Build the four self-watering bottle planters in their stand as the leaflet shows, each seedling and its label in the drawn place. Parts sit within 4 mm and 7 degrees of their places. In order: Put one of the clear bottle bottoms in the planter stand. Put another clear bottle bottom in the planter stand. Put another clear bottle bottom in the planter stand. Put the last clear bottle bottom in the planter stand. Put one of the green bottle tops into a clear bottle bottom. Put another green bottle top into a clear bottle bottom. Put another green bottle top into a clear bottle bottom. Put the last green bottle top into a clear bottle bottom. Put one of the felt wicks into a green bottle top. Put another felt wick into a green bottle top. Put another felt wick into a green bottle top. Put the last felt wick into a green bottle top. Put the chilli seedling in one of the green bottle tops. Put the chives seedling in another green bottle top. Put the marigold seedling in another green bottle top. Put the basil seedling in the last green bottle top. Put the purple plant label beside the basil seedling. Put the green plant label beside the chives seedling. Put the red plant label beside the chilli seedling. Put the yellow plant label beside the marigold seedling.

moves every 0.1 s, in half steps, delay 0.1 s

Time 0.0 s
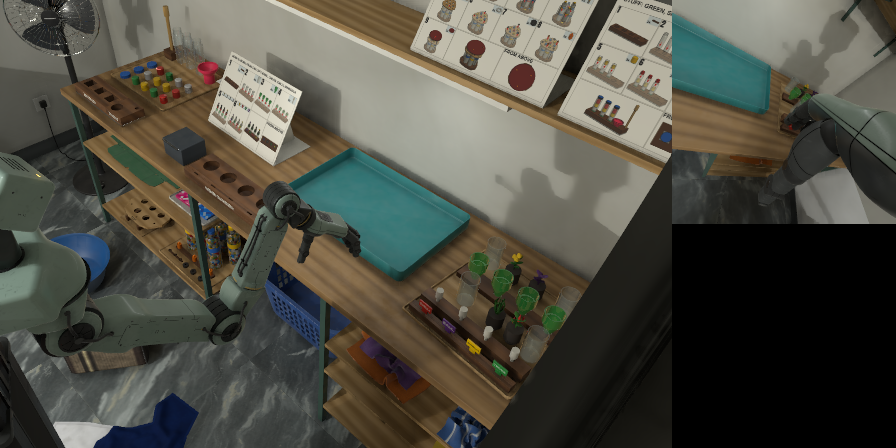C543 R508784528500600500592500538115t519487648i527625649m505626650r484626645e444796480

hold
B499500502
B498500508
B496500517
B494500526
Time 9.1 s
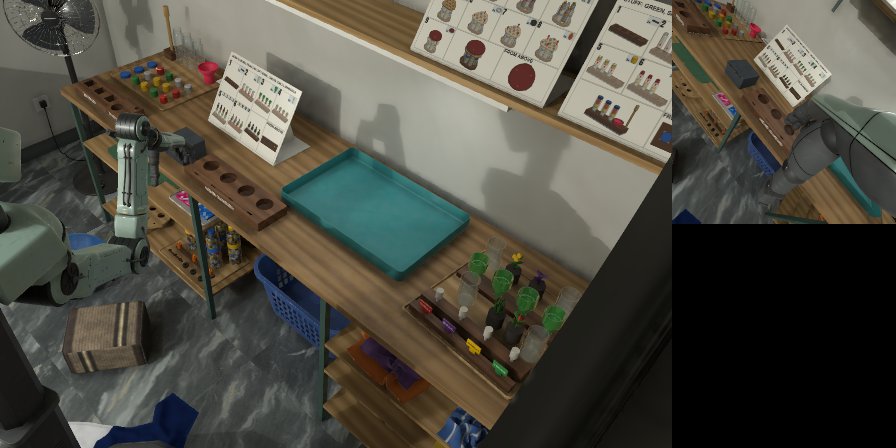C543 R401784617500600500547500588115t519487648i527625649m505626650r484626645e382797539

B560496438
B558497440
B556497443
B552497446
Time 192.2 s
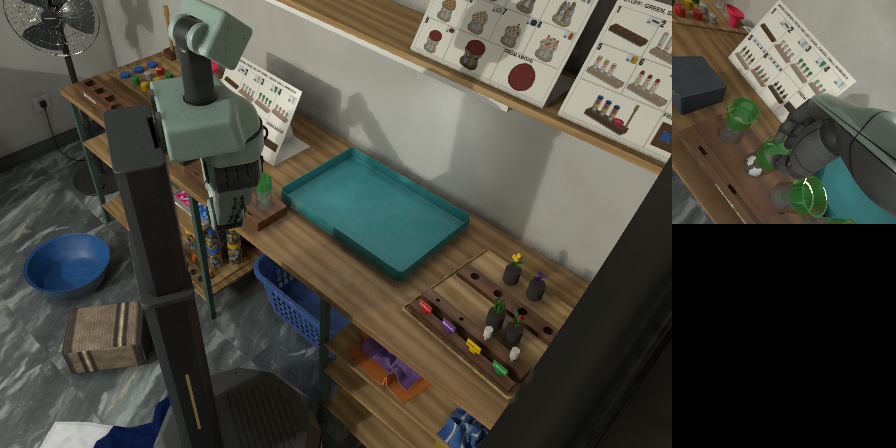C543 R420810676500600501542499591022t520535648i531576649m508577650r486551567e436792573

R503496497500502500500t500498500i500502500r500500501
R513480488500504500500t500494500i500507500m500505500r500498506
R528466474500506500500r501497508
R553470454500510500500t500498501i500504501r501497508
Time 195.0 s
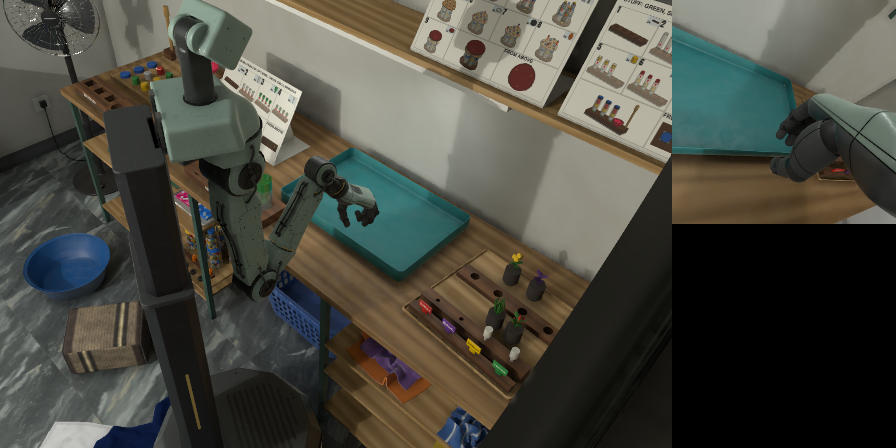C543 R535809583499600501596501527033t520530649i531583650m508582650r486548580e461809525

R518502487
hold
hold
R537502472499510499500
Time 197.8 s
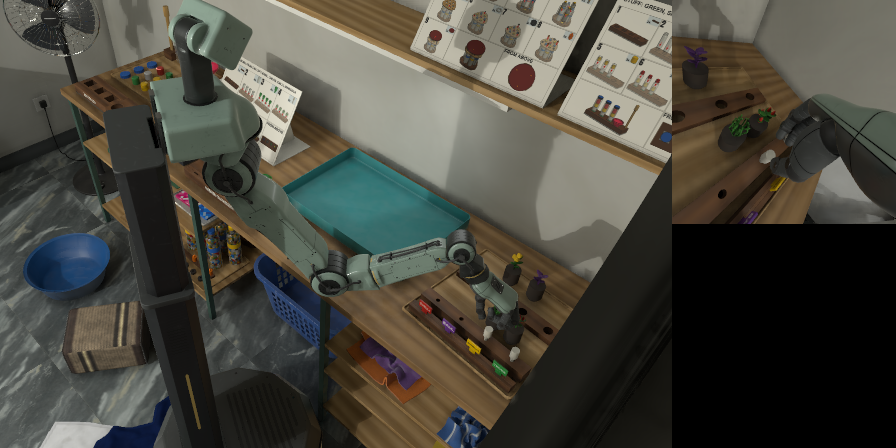C543 R621819503500600500591500458033t520530649i531582650m508582650r486548580e511792516

hold
hold
R500524500
R500548500t500501500i500497500m500498500
R500552500t500505500i500493500m500494500
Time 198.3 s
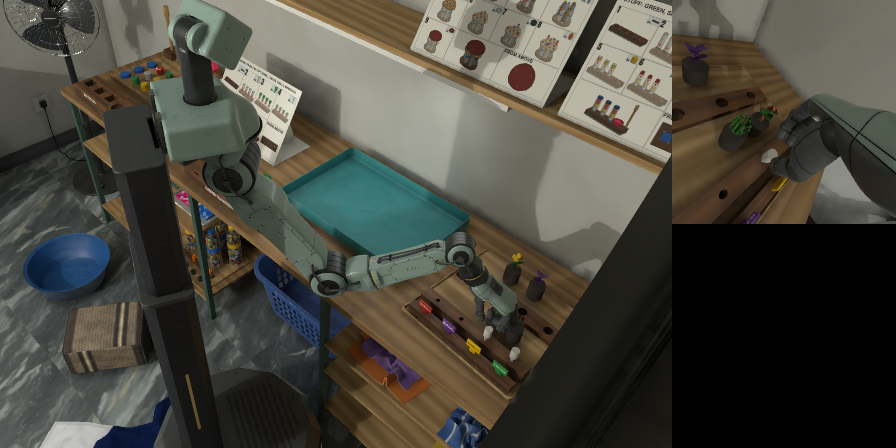C543 R621824503500600500591500458032t520530649i531582650m508582650r486548580e510793516

R500542500t500508500i500490500m500491500
R500526500t500510500i500493499
Rt500509500i500493499m500494499
Rt500503500m500496500
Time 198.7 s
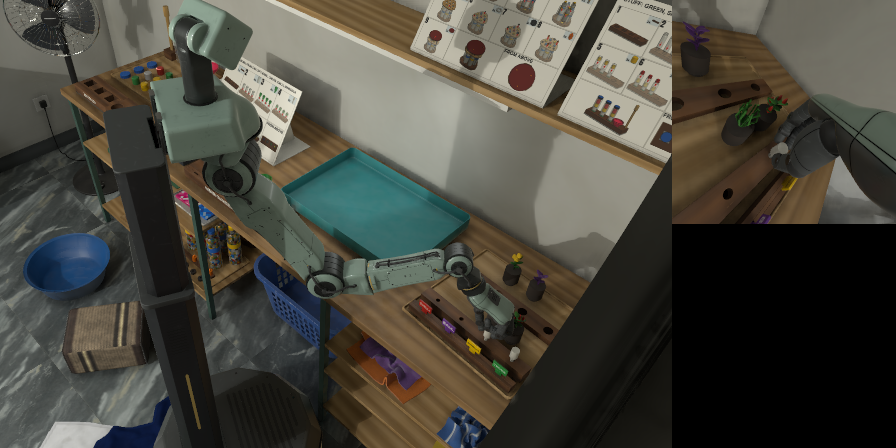C543 R621830503500600500591500458015t520539649i531573650m508573650r486548580e509794516

Rt500500499i499498500m500498499
Rt500505498i499497499m500497498r500501497
Rt501507498r500500496
Rt501508498i499497499m500496499
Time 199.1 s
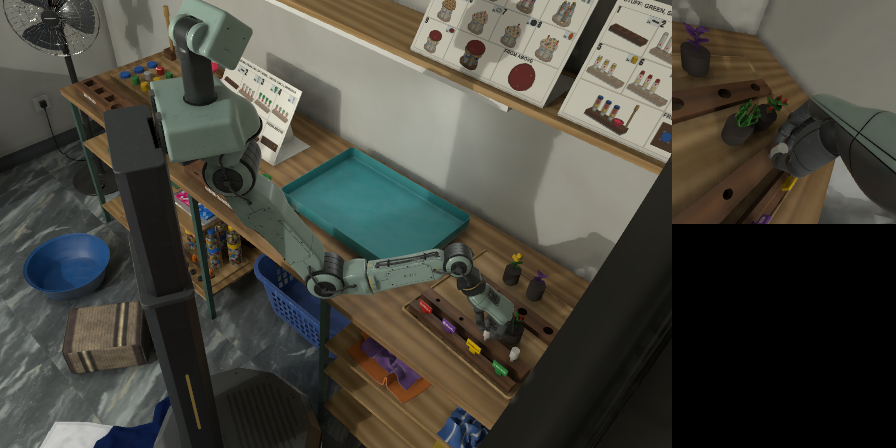C543 R621830503500600500591500458013t520539648i531571650m508572649r486549577e508794516

Rr500500497
Rr500500497
Ri500496499r500500497
Rr500501497
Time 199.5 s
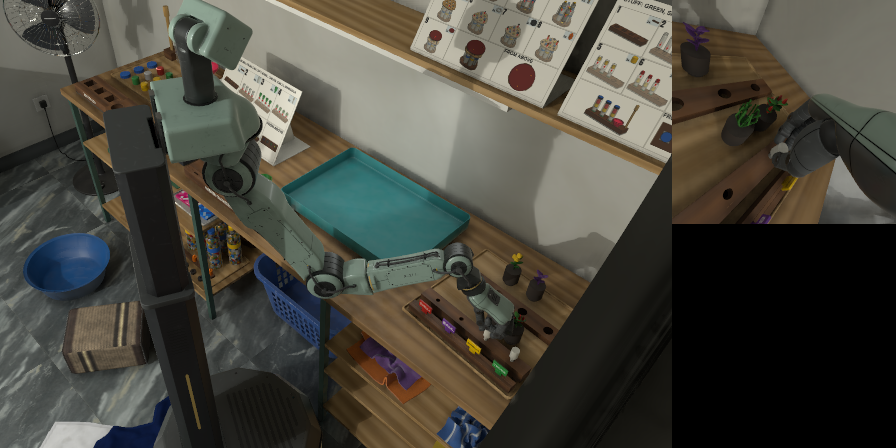C543 R621830503500600500591500458013t520539648i531571650m508572650r487548573e508794516

Rr500501497
R500498500
R500484500i499497499r500501497
R500468500
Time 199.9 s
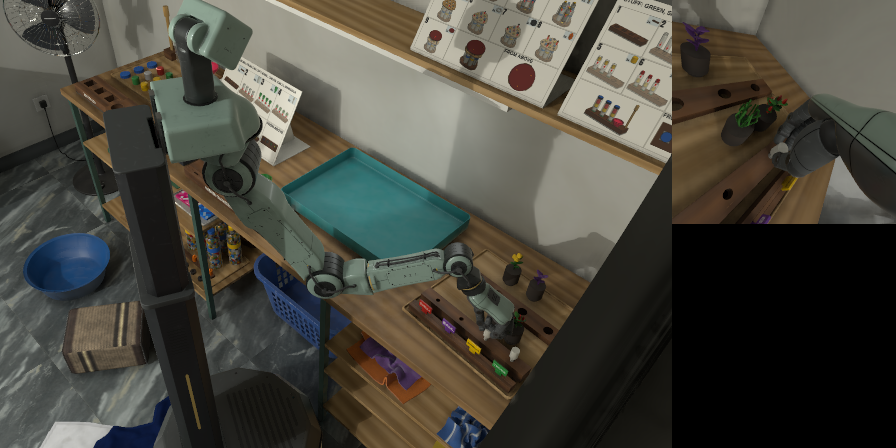C543 R621829503500600500591500458013t520539648i531571650m508572650r486550570e509794516

R500458500
R496456504r500501498
R481458520500494500500
R463466542500488500500
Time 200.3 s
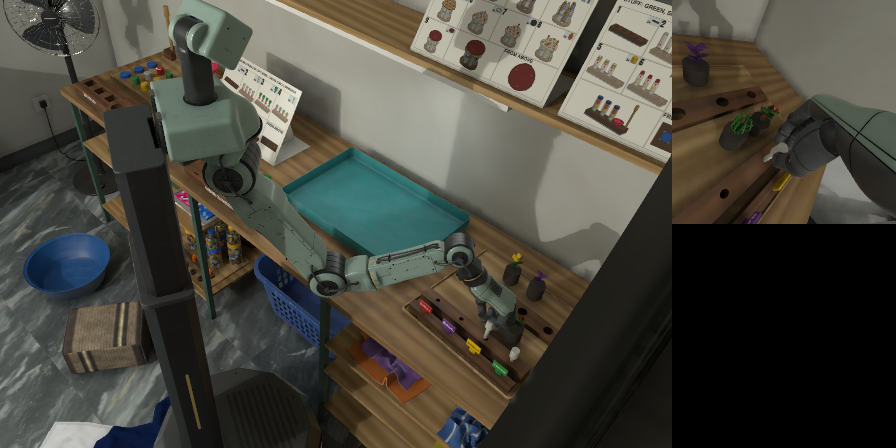C543 R620821504500600500591500459013t520539648i531571650m508572650r486551568e510793516

R448478559501482501500
R441486568501478501500
R438492571501478501500
R438496568501480501500
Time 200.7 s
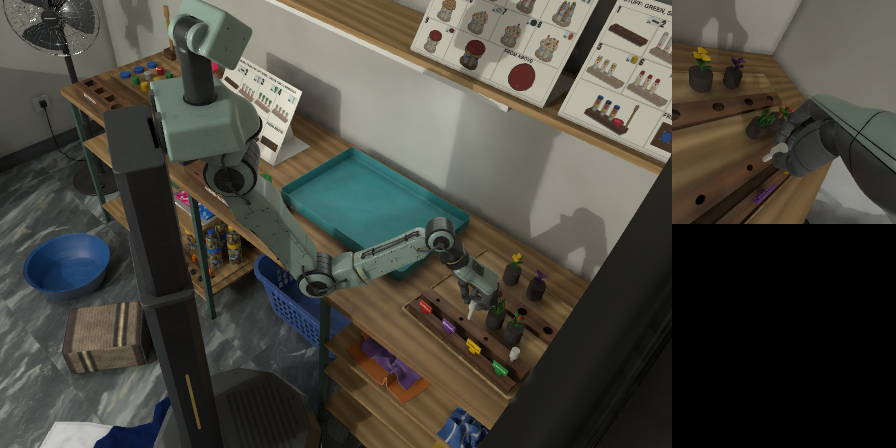C543 R607815519501600500597499474013t520539648i531571650m508572650r486551567e500799520

R447498557500482503500
R460498545500486503500
R478498526501492501500
hold
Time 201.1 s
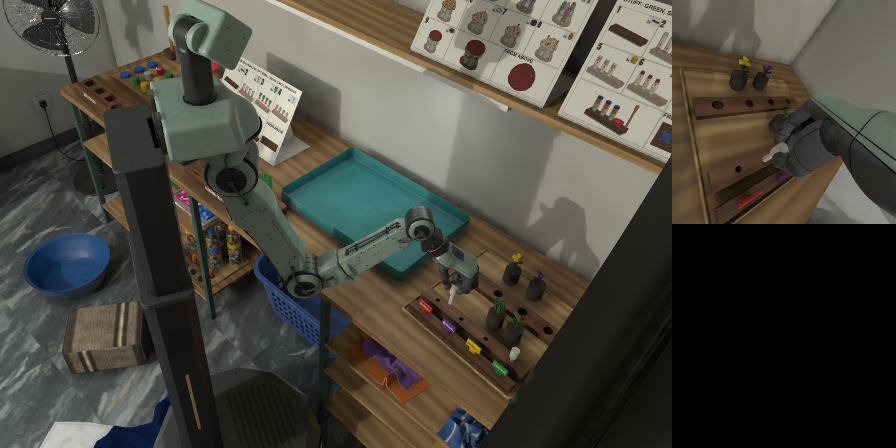C543 R598815529501600500599499484013t520539648i531571650m508572650r486551567e493802522

hold
hold
R482496522501494501500
R463492548500486500500
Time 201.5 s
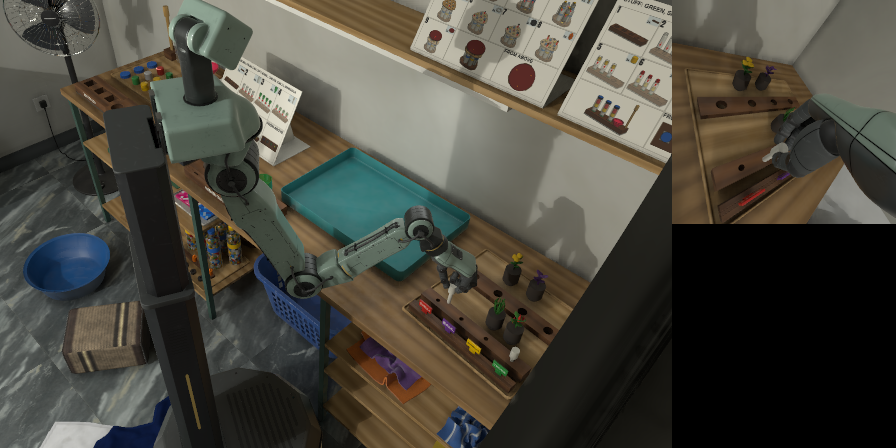C543 R596814531500600501599500486013t520539648i531571650m508572650r486551567e493802523

R446488566500482500500
R437488577500478500500
R435486579500476500500
R433486581501476501500
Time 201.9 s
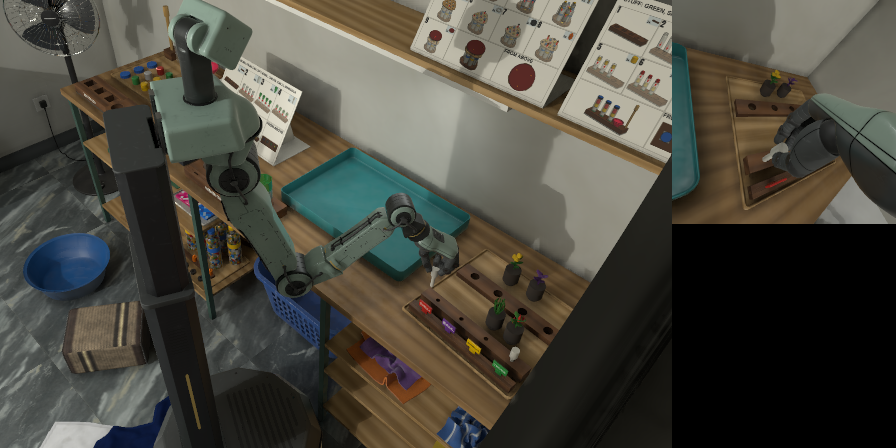C543 R583812546501600500600499502013t520539648i531571650m508572650r486551567e484805526

R433486581501476501500
R432486579501476501500
R429488579501476501500
R429488579500476503500
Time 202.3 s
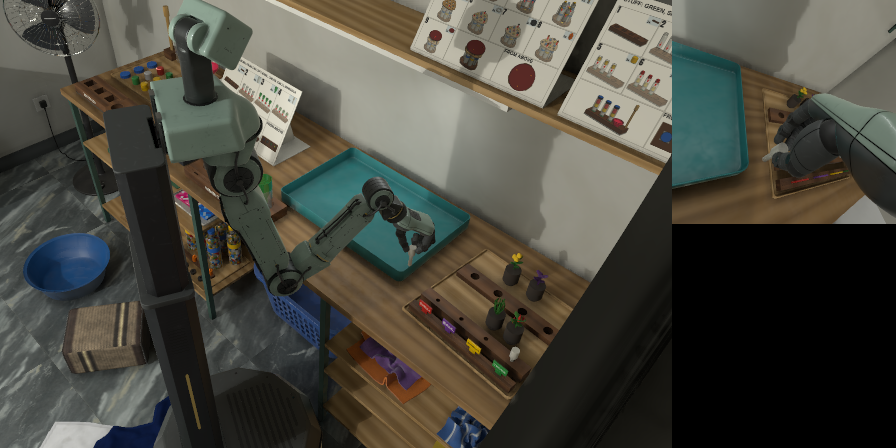C543 R567808564501600500598499520013t520539648i531571650m508572650r486551567e477806528

R429488576500476503500
R429488576503476503500
R426488576503474503500
R425488575501474501500
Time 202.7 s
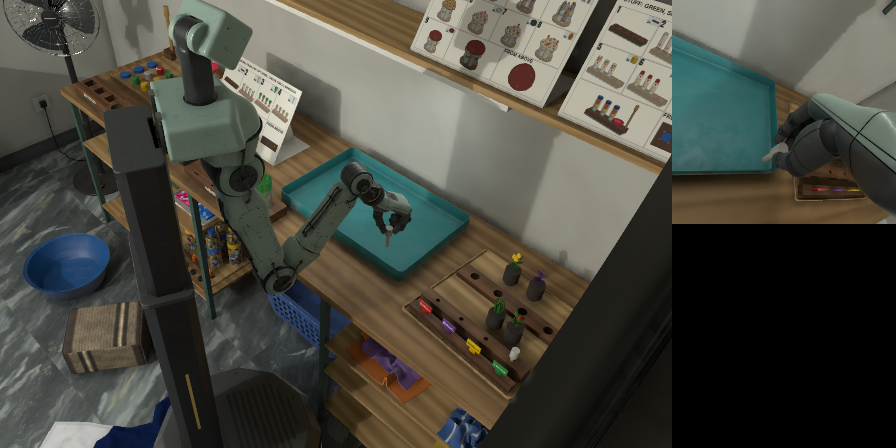C543 R553806579500600500594500535013t520539648i531571650m508572650r486551567e473807530

R425488575501476501500
R425488575501476501500
R423488573501476501500
R422486572501476501500
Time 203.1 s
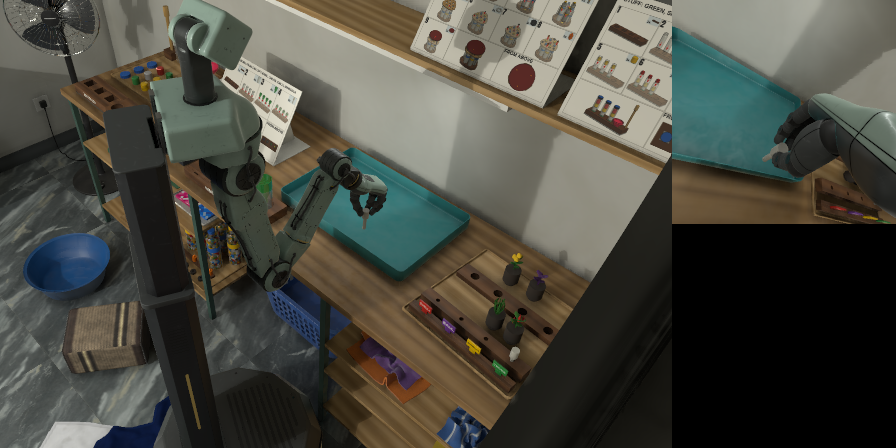C543 R534803597501600500584499554013t520539648i531571650m508572650r486551567e469807534

R422486572501476501500
R422488572503476503500
R422488572501476504500
R421488570500476503500
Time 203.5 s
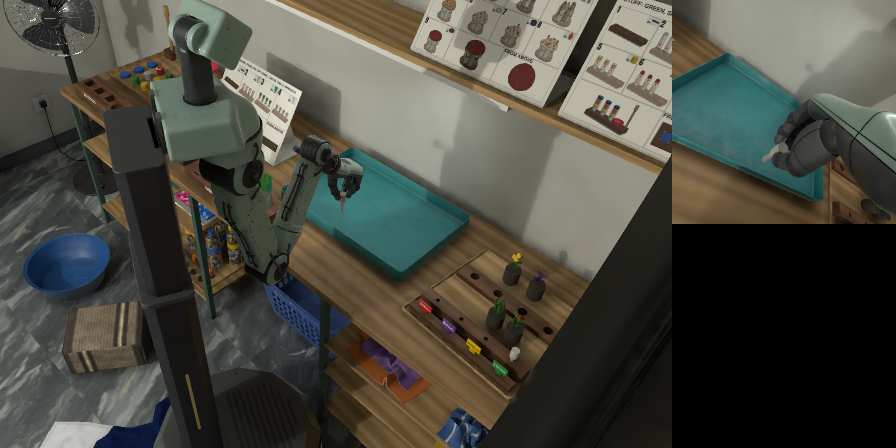C543 R516800613500600500573500569013t520539648i531571650m508572650r486551567e467807539

R421488570501476501500
R419488569501476501500
R419488569501476501500
R419488569501476501500
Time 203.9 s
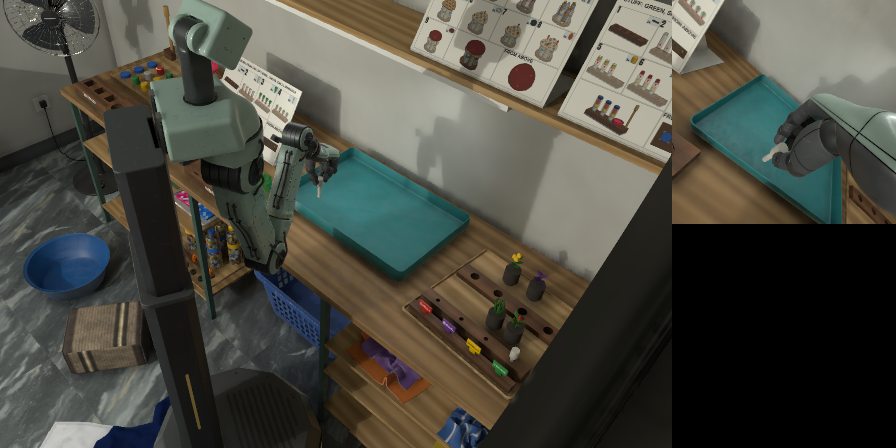C543 R498798628500600500559500581013t520539648i531571650m508572650r486551567e465805547

R418486567501474501500
R418486565501474501500
R417484563501476501500
R415482562501476501500
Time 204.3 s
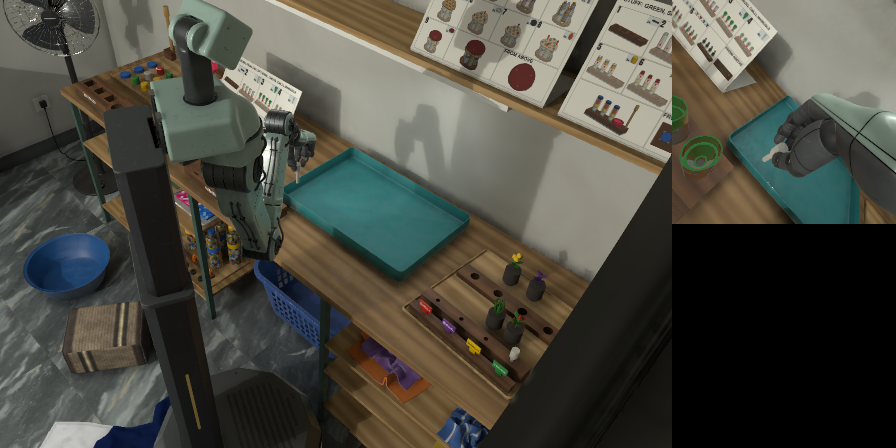C543 R480794642501600500543500590013t520539648i531571650m508572650r486551567e461802557

R411480557501476501500
R410478553501476501500
R406478546501476501500
R405478539501478501500
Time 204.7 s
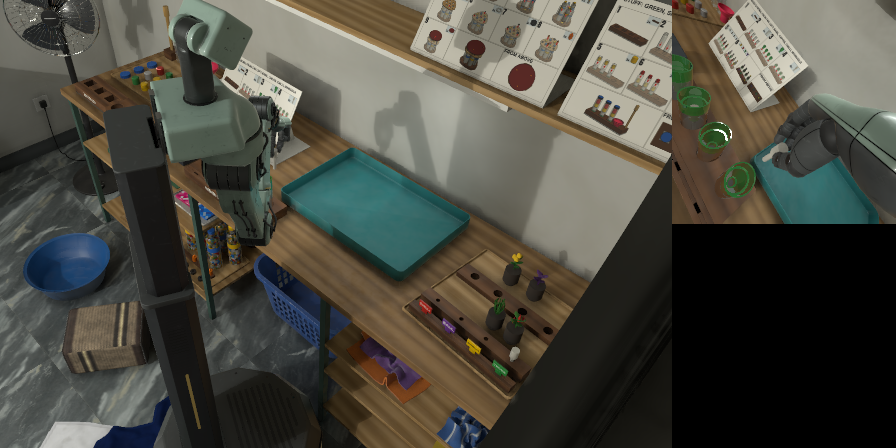C543 R459790653501600500525500597013t520539648i531571650m508572650r486551567e455797567

R401484531501478501500
R406494525501478501500
R431514514501482501500
R462530506500490503500
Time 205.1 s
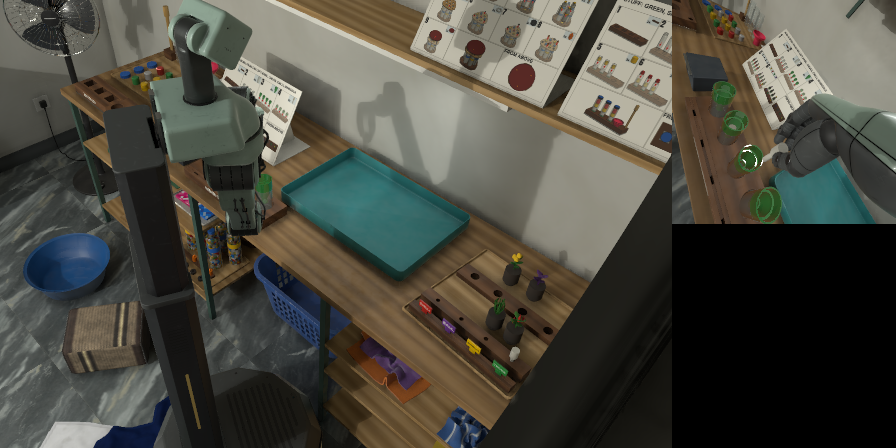C543 R441788658501600500511500599013t520539648i531571650m508572650r486551567e449795571

R486524502
hold
hold
hold
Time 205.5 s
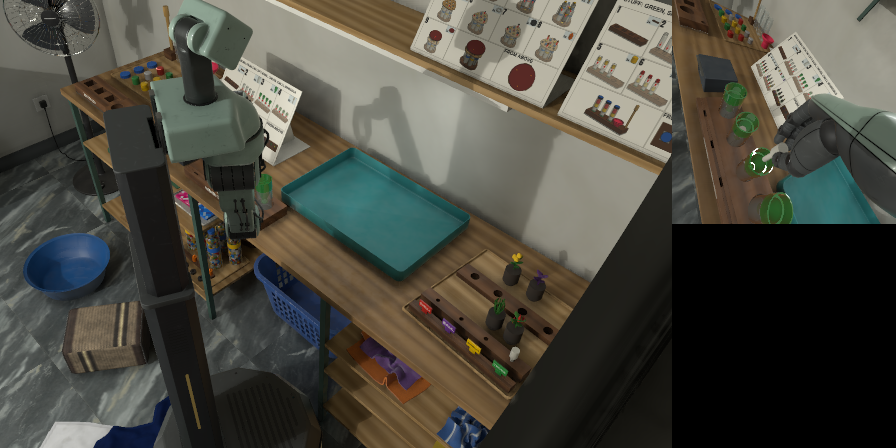C543 R438792659500600500509500600013t520539648i531571650m508572650r486551567e448796569

hold
hold
hold
R500516497500498500500
R499536496
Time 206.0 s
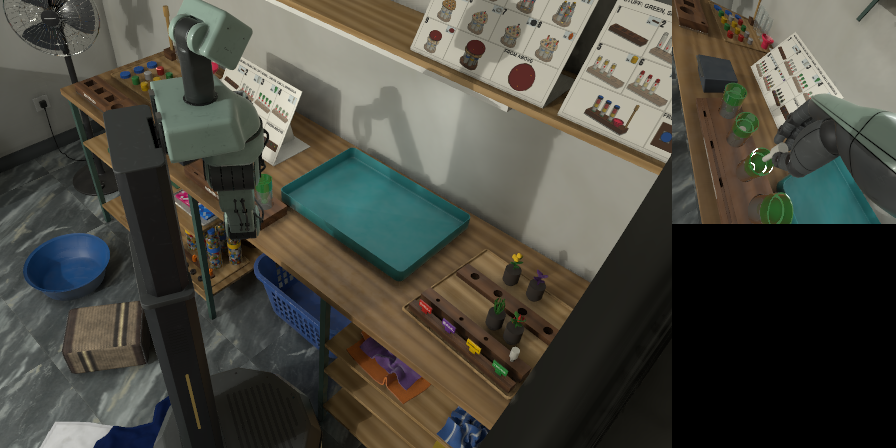C543 R438794659499600500508500600013t520539648i531571650m508572650r486551567e448797568

R499554496
R499562499
R500560500
R500550500
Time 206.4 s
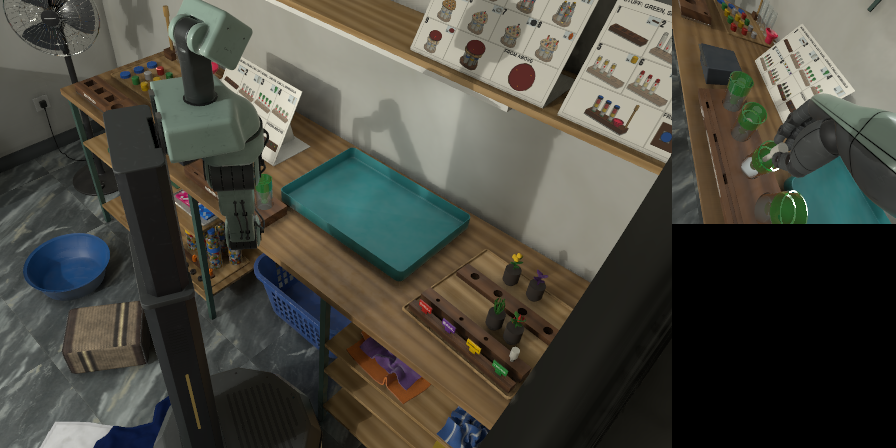C543 R438806658500600499508501600013t520539648i531571650m508572650r486551567e449801560

R501526499
R501508499
R500500500
hold
Rt500505499i500498500m500497499
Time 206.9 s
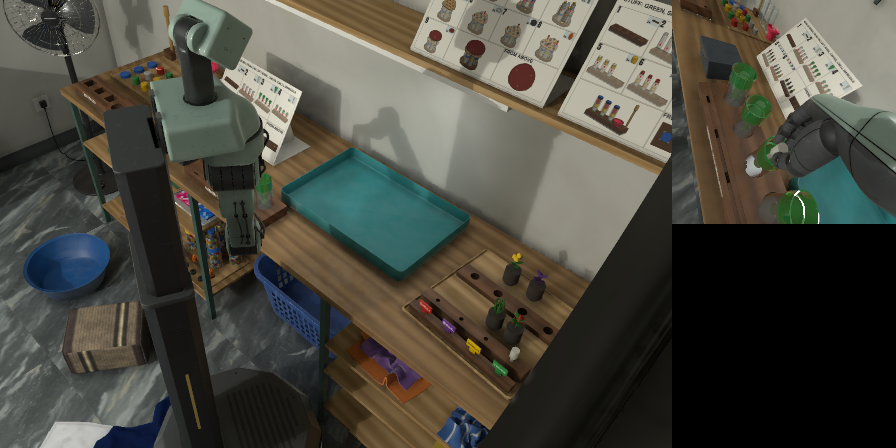C543 R438810658499600500508500600013t520539648i531571650m508572650r486551567e449802558

Rt500502500i500499500m500499500
Rt500499500i500500499m500501500
Ri500501500
Rt500499500m500501500
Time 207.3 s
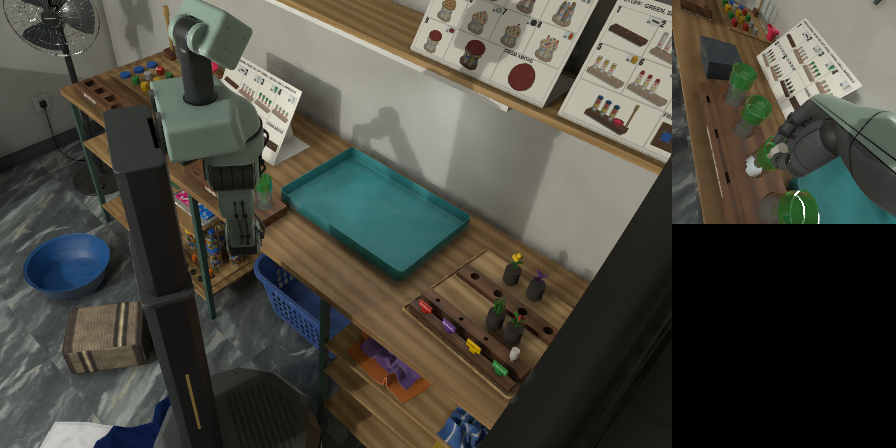C543 R438810658499600500508500600015t520538649i531572650m508573650r486551567e449802558

Ri500502500m500501500
Rt500497500i500503500m500503500
Rt500495500i500506500m500507500r500499504
Rm500505500r500497507
